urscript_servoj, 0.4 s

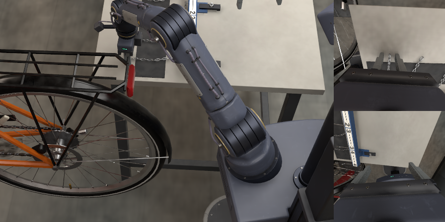R joints -37 40 12 61 -21 95 49, 440 66 254, 0 0 -100, 0 -100 0, 110. L joints 20 34 -10 79 -14 58 53, 488 458 12, 0 0 -100, 97 -26 0, 32. Torso joints 461. Camera -696 539 1418, 56 -10 -82, -16 -99 1
servoj([-0.6474, 0.6946, 0.2158, 1.0652, -0.3719, 1.6582, 0.8496]) # right
rq_move(0) # right
servoj([0.3536, 0.6019, -0.1774, 1.3767, -0.2431, 1.0139, 0.9285]) # left
rq_move(181) # left
set_torso([0.461])

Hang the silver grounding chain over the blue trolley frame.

servoj([-0.6477, 0.6948, 0.2158, 1.0643, -0.3719, 1.6590, 0.8496]) # right
servoj([0.3541, 0.6020, -0.1775, 1.3795, -0.2429, 1.0110, 0.9287]) # left
rq_move(255) # left
